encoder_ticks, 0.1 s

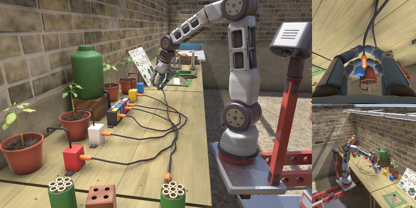R joints 45 3 117 0 41 -88, 667 -348 93, 24 -24 -94, 73 68 1, 2, tips 19 -9 148, 18 9 148, -18 12 146, -18 -12 146. Torso joints 196. Base. Camera 686 881 409, 0 -95 -33, -100 1 -1
2561,2078,3376,2046,2513,1047,2,19,-9,148,18,9,148,-18,12,146,-18,-12,146,196,0,0,2048

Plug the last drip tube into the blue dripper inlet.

2605,2106,3343,2039,2515,901,0,18,23,127,18,-35,115,-18,-27,120,-18,27,120,196,0,0,2048
